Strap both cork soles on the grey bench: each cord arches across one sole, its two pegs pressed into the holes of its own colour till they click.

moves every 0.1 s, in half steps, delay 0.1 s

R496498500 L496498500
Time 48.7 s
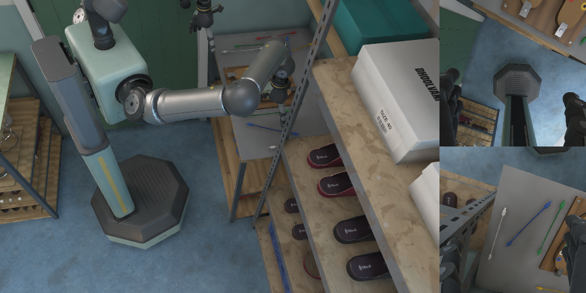C557 R561764463500600499448500585126t500425645i523574647m500574647r477574647e520676403 L494752551500600501552501415126t500576645i523426647m500426647r477426647e428663583

B499498506
B497494520
B494489537
B492485551
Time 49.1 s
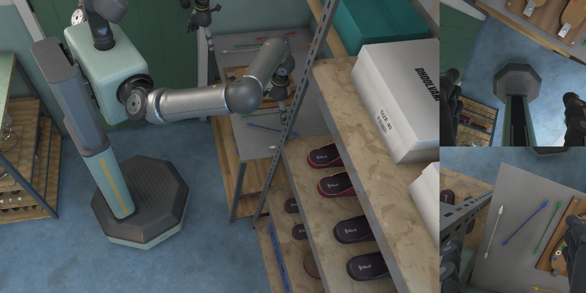C557 R561765470500600499443500582126t500425645i523574647m500574647r477574647e524676407 L489752553500600501557501418126t500576645i523426647m500426647r477426647e421663581

B491482558
B491482558
L500500500 B492485551
B495489538
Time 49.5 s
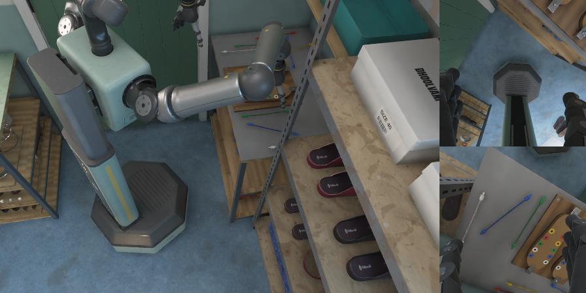C557 R560764488500600499430500571126t500425645i523574647m500574647r477574647e533676421 L475752558500600501570501429126t500576645i523426647m500426647r477426647e403663575

R498498502 B498494519
hold
hold
hold
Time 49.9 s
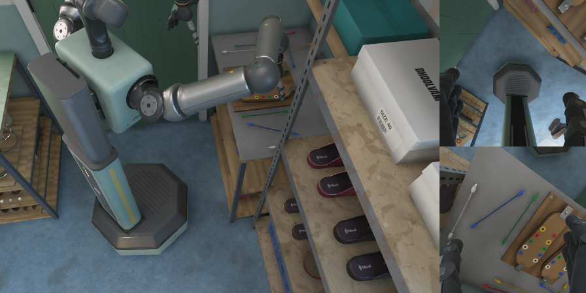C557 R560765492500600499428500569126t500425645i523574647m500574647r477574647e535676424 L472752559500600501572501431126t500576645i523426647m500426647r477426647e400663573

hold
hold
hold
hold
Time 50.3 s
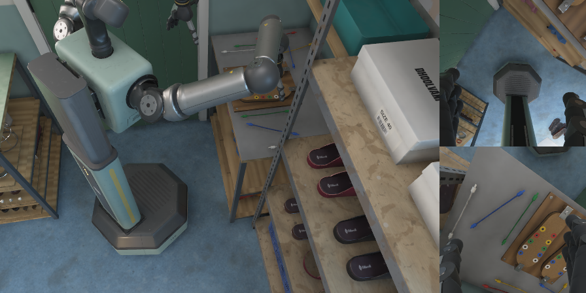C557 R559764492500600499428500569126t500425645i523574647m500574647r477574647e535676424 L472752559500600501572501431126t500576645i523426647m500426647r477426647e400663573

L474508505498498500500t500499500i500501500m500501500r500501500
L448520510494496500500t500496500i500504500m500504500r500504500
L419532515490494500500t500492500i500508500m500508500r500508500
L399542518488490499500t500490500i500510500m500510500r500510500
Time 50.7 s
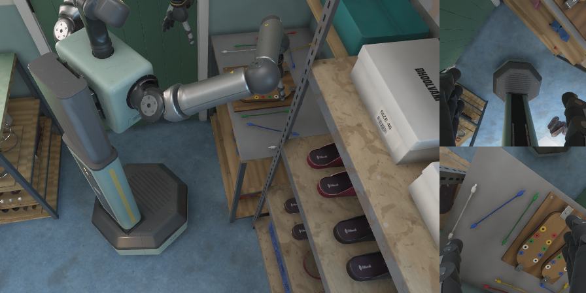C557 R560765492500600499428500569126t500425645i523574647m500574647r477574647e535676424 L463756561500600497574498433124t500572645i523430647m500430647r477430647e391667579

L389550517486488499500t500489500i500511500m500511500r500511500
L389556513484486501500t500491500i500510500m500510500r500510500e396552538
L390560507484482503500t500492500i500511500m500511500r500511500e399556530
L392562501482480503500t500494500i500511500m500511500r500511500e397564524
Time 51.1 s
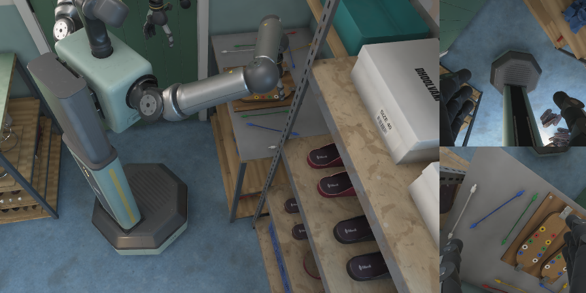C557 R559764492500600499428500569126t500425645i523574647m500574647r477574647e535676423 L439768563501599485581491442100t500561646i523443647m500443647r477443647e367678588

L396562496480480505500t500494500i500511500m500511500r500511500
L396568494480480507500t500493500i500511500m500511500r500511500
L400568488480478509500t500492499i500511500m500511500r500511500
L405570484478478509500t500492499i500511500m500511500r500511500
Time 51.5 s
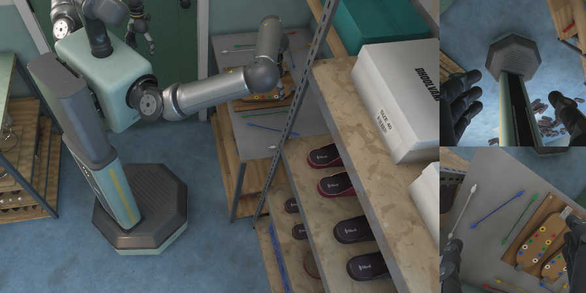C557 R559764492500600499428500569126t500425645i523574647m500574647r477574647e535676424 L419781562500596472588487455083t500555646i523454647m500454647r477454647e350690590

L407574478478478511500t500491500i500512500m500512500r500512500
L409574474477480513500t500490500i500512500m500512500r500512500
L411576470477480515500t500490500i500512500m500512500r500512500e439576477
L413578468479482515500t500490500i500512500m500512500r500512500e449570474
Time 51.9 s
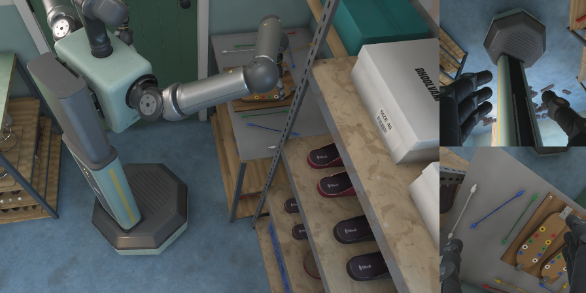C557 R559764492500600499428500569126t500425645i523574647m500574647r477574647e535676424 L397799555498588453596489475057t500544645i523469647m500469647r477469647e329712585

L414580462479486517500t500490500i500512500m500512500r500512500e463552478
L418576460481492517500t500489500i500506500m500506500r500506500e481534487
L420578457481496517500t500488500i500505500m500505500r500505500
L422578453481500517500t500488500
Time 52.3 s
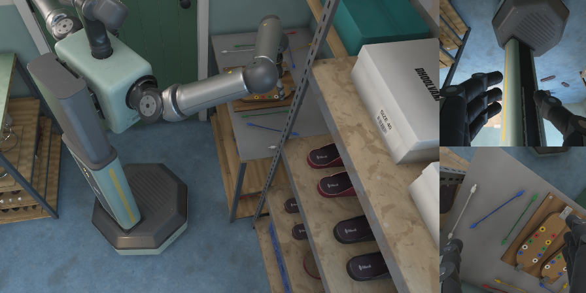C557 R559764492500600499428501569126t500425645i523574647m500574647r477574647e535677424 L378816547491579439599498483037t500533645i523479647m500479647r477479647e323721581

L426580449481504519500t500487500
L430580447481506521500t500489497i500506498m500506498r500506498
L432582443477508525500t500499500i500501500m500501500r500501500
L436580441475508527500t500498500
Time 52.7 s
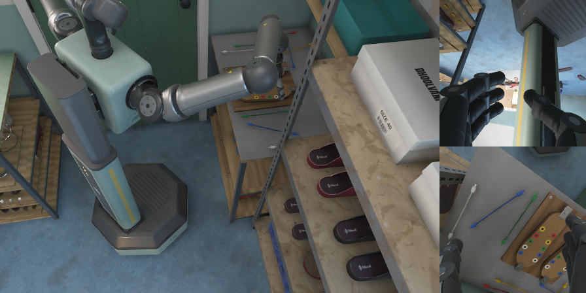C557 R559764492500600499428501569126t500425645i523574647m500574647r477574647e535677424 L362834535476565428597512478021t500522644i523483646m500483646r477483646e335727589

L439580437473506531500t500499501
L441578433471506533500
L443574429471510533500i500499500m500499500r500499500e597628484
L445570426473514531500e572644455
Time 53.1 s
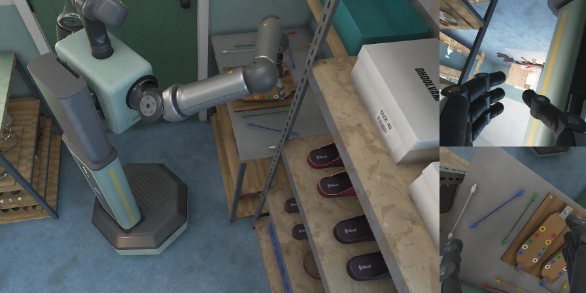C557 R559764492500600499428500569126t500425645i523574647m500574647r477574647e535676424 L348850521458540419590529468022t500521645i523482647m500482647r477482647e359749591

L449564418471516525500e559644432
L452558414471518521500e565634421
L457548418473518515500
L469536433480516507500
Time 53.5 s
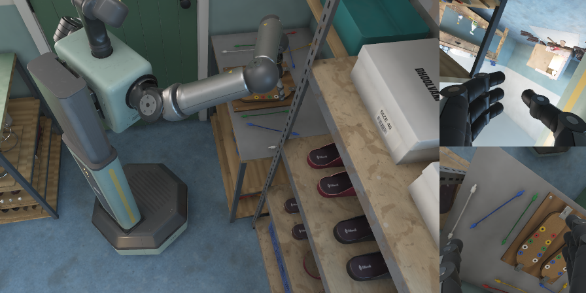C557 R559764492500600499428500569126t500425645i523574647m500574647r477574647e535676424 L338863504443514419579534449022t500521645i523481647m500481647r477481647e373778575

L478522451486512501500
L483514465490510500500
L491508484
hold
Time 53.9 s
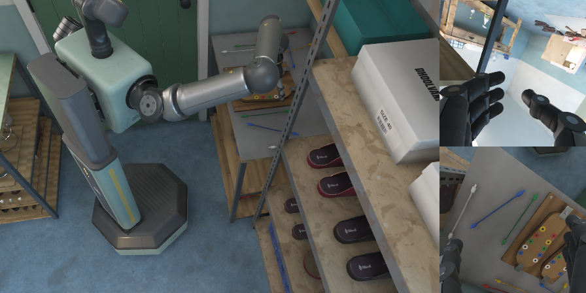C557 R559764492500600499428500569126t500425645i523574647m500574647r477574647e535676424 L334866496437506423575530441022t500521645i523481647m500481647r477481647e379786566

L498500500500500500500
hold
hold
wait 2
R498494498 L500496500
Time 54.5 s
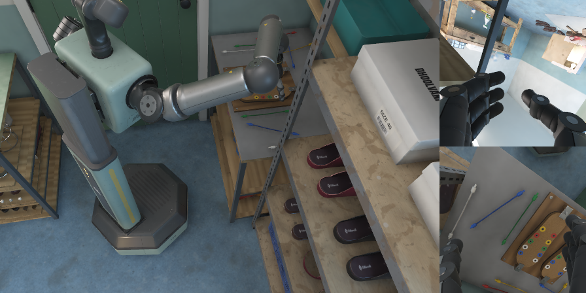C557 R559764492500600499428500569126t500425645i523574647m500574647r477574647e535676424 L334866496437506423575530441022t500521645i523481647m500481647r477481647e379787566

R498482498e500484504 L500484500e500484500
R498468500e502468504 L500468500e502468498
R498460500e502462504 L498464498e504462496
R496468498e502470504 L498472498e504470496
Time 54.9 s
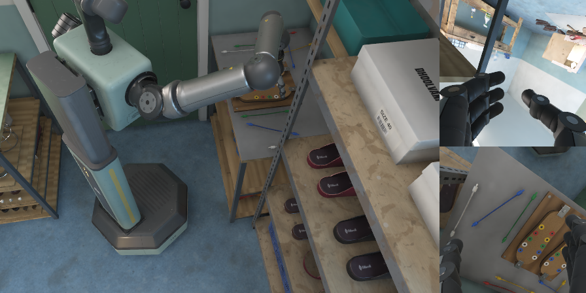C557 R559760492500600499428500569126t500425645i523574647m500574647r477574647e535673424 L334861497437506423575530441022t500521645i523481647m500481647r477481647e378783566

R498482498e502482504 L498482498e502482498
hold
hold
hold
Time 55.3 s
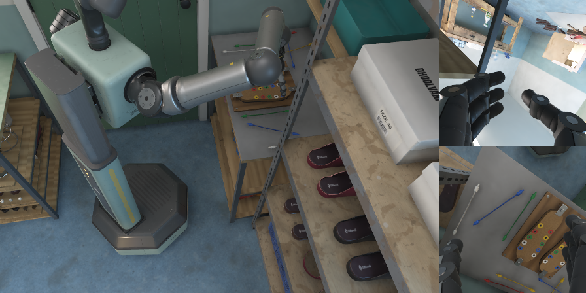C557 R559757492500600499428500569126t500425645i523574647m500574647r477574647e535669424 L334858496437506423575530441022t500521645i523481647m500481647r477481647e379779565

hold
hold
Ri500504499r500504499
Ri500512494r500512494
Ri500518490r500518490
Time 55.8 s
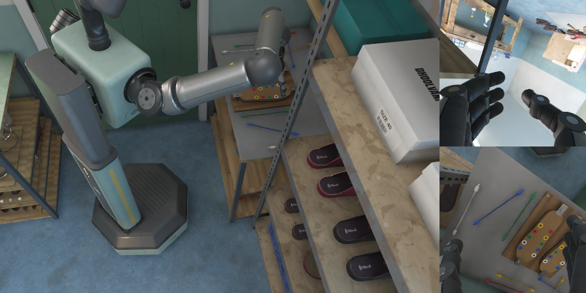C557 R559757492500600499428500569126t500425645i523578645m500574647r477578645e535669424 L334858496437506423575530441022t500521645i523481647m500481647r477481647e379779566

Ri500519489r500519489
Ri500514491r500514491
Ri500511492r500511492
Ri500508493r500508493
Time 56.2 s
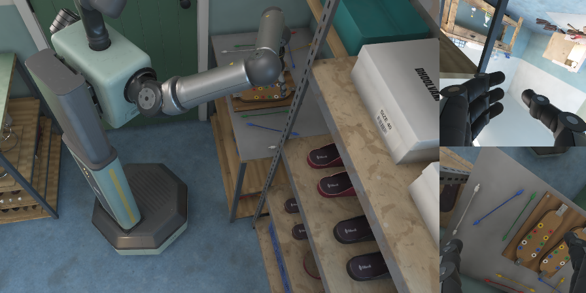C557 R559757492500600499428500569126t500424645i523596634m500574647r477596634e535668424 L334858496437506423575530441022t500521645i523481647m500481647r477481647e379779566

hold
Rt500501500m500499500
R496500500500494500500t500505500m500496500
R496502500502488502500t500508500m500492500
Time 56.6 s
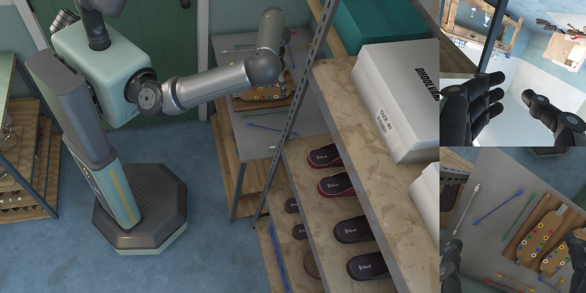C557 R559757492500600499426500568126t500426645i523602629m500572647r477602629e535669424 L334858496437506423575530441022t500521645i523481647m500481647r477481647e379779565

R496508500502480504500t500510500m500490500
R494514500502472506500t500511500m500490500
R492520500504468506500t500509500m500490500
R494522500504468506500t500508500m500489500
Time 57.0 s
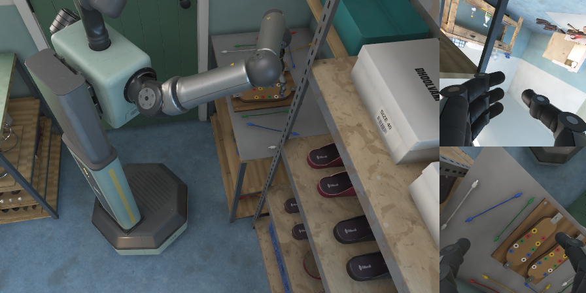C557 R558760493496600501415496553105t500438646i523602629m500560647r477602629e536670423 L334858496437506423575530441022t500521645i523481647m500481647r477481647e379779565

R494524498504466506500t500506499m500489499
R494526500504466506500t500506499m500489499
R492530498504468506500t500506499m500489498
R492530498504470506500t500507500m500489494e510522504
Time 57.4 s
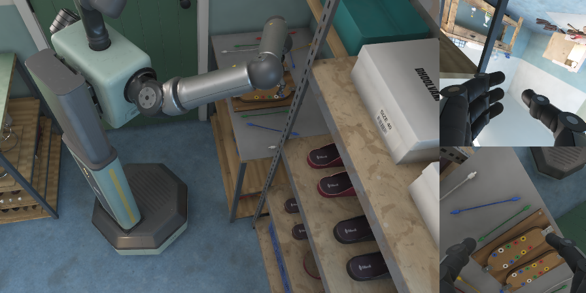C557 R557766492490600501405490529085t500444645i523602629m500547646r477602629e537673424 L334858496437506423575530441022t500521645i523481647m500481647r477481647e379779565

R492528498504468504500t500508500m500489490e512524503
R492530498506468504500t500509499m500489486e510520504 L500500500
R492532500506468506500t500509496m500490489e510522504
R492532498506468506500t500509493m500490494e512530505
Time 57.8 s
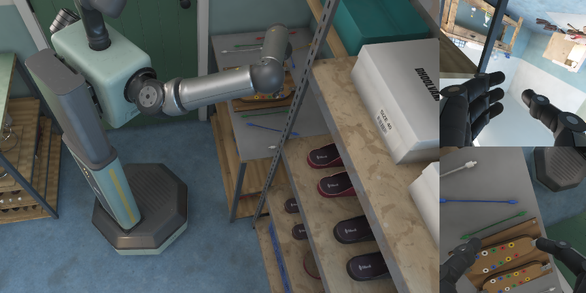C557 R556773492485599502401485505061t500453644i523602629m500532633r477602629e540678424 L334858496437506423575530441022t500521645i523481647m500481647r477481647e379779565

R492532500506468504500t500509491m500490498e510526502
R494532500508470504500t500510488m500490500e510526502
R494532500508470504500t500510490m500495500e510530502
R492534498506468504500t500509493m500495500e510528504
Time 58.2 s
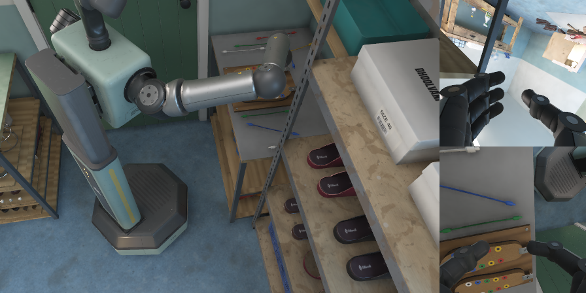C557 R555781492481598503403482481038t500466632i523602629m500522631r477602629e542684424 L334858496437506423575530441022t500521645i523481647m500481647r477481647e379779565

R490534498508468504500t500508497e508526506
R492532498508470504500t500507499e508528504
R492534498508470504500t500506500e508530506
R492534500508470504500t500507500e508528506
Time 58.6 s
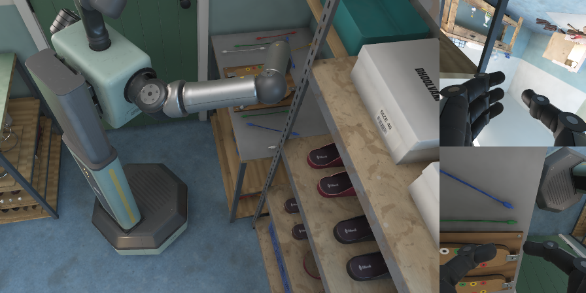C557 R553788492477597503412480458028t500474629i523602629m500519631r477602629e543690425 L334858496437506423575530441022t500521645i523481647m500481647r477481647e379779566

R492534500508470504500t500505500e508530506
R492534500510470504500t500504500e506526508
R490536500510470504500t500501499i500499501m500496498r500499501e503518512
R490534500510470504500t500499500i500501500m500500499r500501500e503520512
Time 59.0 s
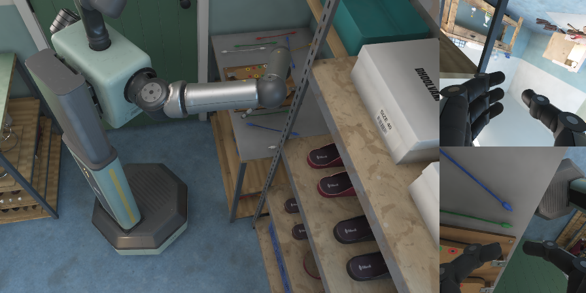C557 R551796492472596503425480437022t500478629i523602629m500519631r477602629e545695426 L334858496437506423575530441022t500521645i523481647m500481647r477481647e379779566

R490534500510468504500t500501500m500501500e506532510
R492534498510470504500m500502501
R492534498510470504500
R490534500510470504500
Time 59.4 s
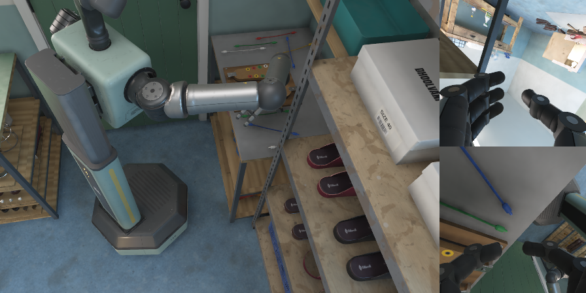C557 R550803492468595503440482422023t500479629i523603629m500519630r477603629e545700427 L334858496437506423575530441022t500521645i523481647m500481647r477481647e379779566

R490536500510470504500e503532514
R492538498510470506500
R496538496510472506500
R498538498510474504500
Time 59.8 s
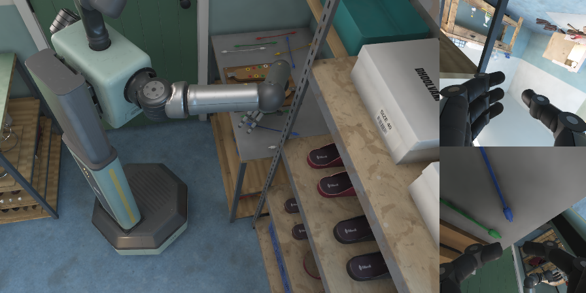C557 R548813492462593502462487408022t500479629i523603629m500519631r477603629e546706432 L334858496437506423575530441022t500521645i523481647m500481647r477481647e379779565

R500536496508480504500
R502530496508484504500e499534512
R502524496506488504500
R500516496502494502500
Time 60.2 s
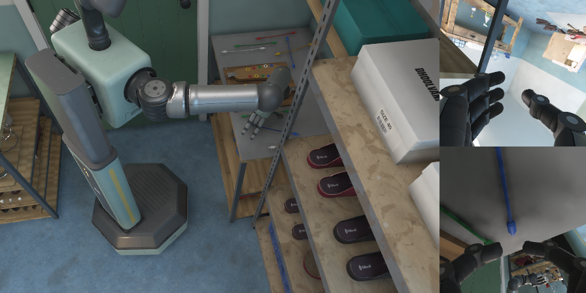C557 R549820491459591502475491404022t500479629i523603629m500519631r477603629e546712434 L334858496437506423575530441022t500521645i523481647m500481647r477481647e379779565

R500506498502498500500
hold
hold
R498498500
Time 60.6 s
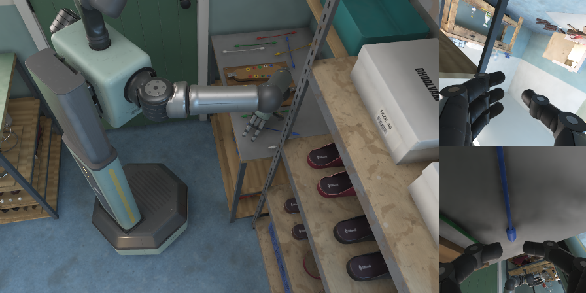C557 R549821491458591502476492403022t500479629i523603629m500519631r477603629e546712435 L334858496437506423575530441022t500521645i523481647m500481647r477481647e379779565

hold
hold
R496496500
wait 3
R498500498
R496504498500498500500
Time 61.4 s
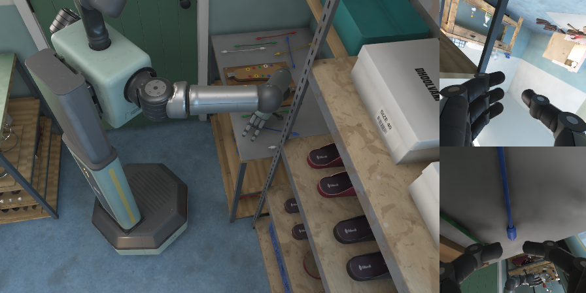C557 R549821491458591502476492403022t500479629i523603629m500519631r477603629e546712435 L334858496437506423575530441022t500521645i523481647m500481647r477481647e379779565

R496508498
R496510498498498498500
R496510498
R498510500500498500500
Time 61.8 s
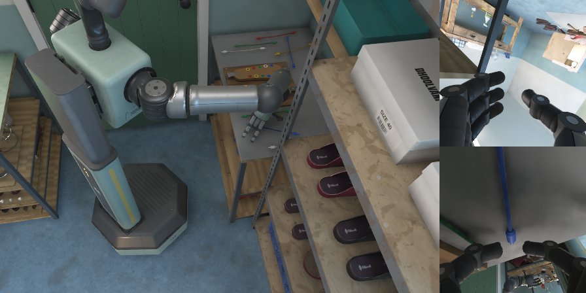C557 R548823491459591501477491403022t500479629i523603629m500519631r477603629e546713435 L334858496437506423575530441022t500521645i523481647m500481647r477481647e379779565

R500510500
R498510498
R498510498
R498508498
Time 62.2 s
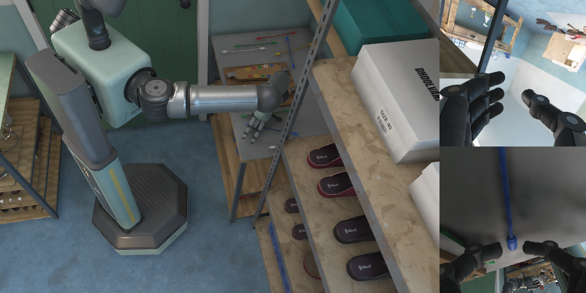C557 R548826491459591501478491403022t500479629i523603629m500519631r477603629e546715437 L334858496437506423575530441022t500521645i523481647m500481647r477481647e379779565

R498508500
R498510500
R498496498
hold
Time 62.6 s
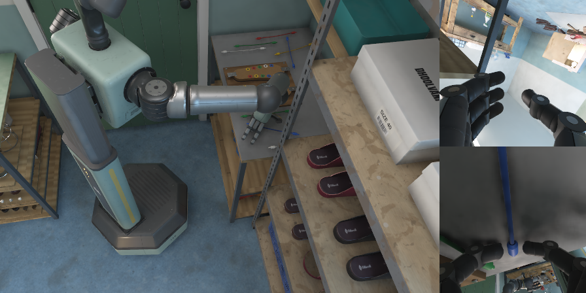C557 R548827491459591501478492403021t500480627i523603629m500519631r477603629e546715437 L334858496437506423575530441022t500521645i523481647m500481647r477481647e379779565

hold
hold
R498498500
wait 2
R500498500
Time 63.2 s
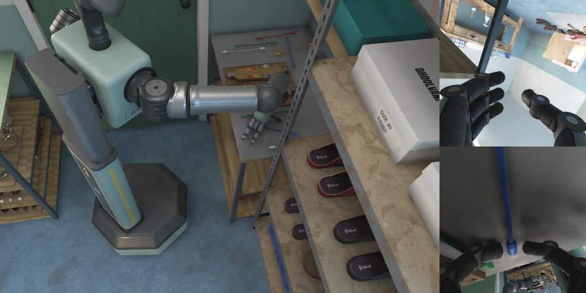C557 R548827491459591501478491403022t500480629i523603629m500519631r477603629e546715437 L334858496437506423575530441022t500521645i523481647m500481647r477481647e379779565

R502500500t500502500m500498500
Rt500505500m500495500
hold
R498498500m500495500
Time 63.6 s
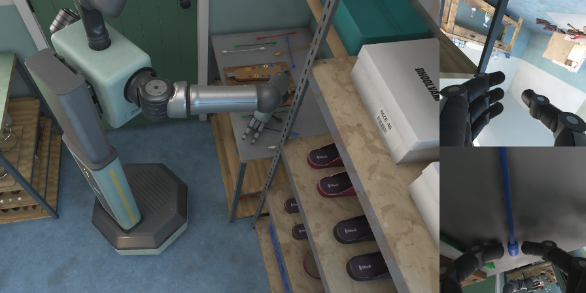C557 R549827491459591501478491403015t500483629i523603629m500516631r477603629e546715437 L334858496437506423575530441022t500521645i523481647m500481647r477481647e379779565

Rt500503500m500495500
Rt500503500m500495500
Rt500503500m500495500
Rt500499500m500499500
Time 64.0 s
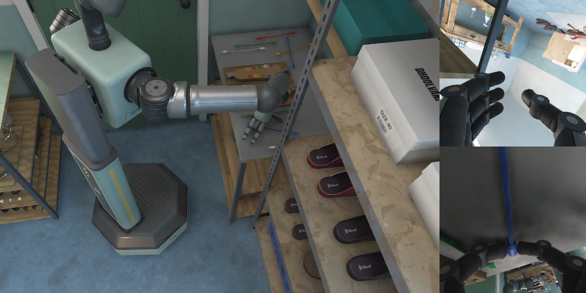C557 R549827491459591501478491403009t500485629i523603629m500511631r477603629e546715437 L334858496437506423575530441022t500521645i523481647m500481647r477481647e379779565

Rt500501499i500498502m500497498r500498502
Rt500502498i500494505m500495497r500494505
hold
R498500498t500503498i500494505r500494505
